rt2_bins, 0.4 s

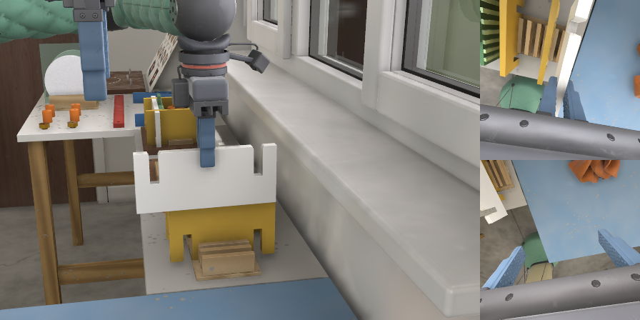R 616 -409 338, 0 0 -100, 0 -100 0, 110. L 751 -225 186, 0 0 -100, 3 -100 0, 11. Base. Camera 650 -1040 445, 17 94 -31, 98 -18 0

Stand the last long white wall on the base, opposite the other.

0 128 129 128 128 128 128 0 114 185 147 128 128 181 254 128 128 128
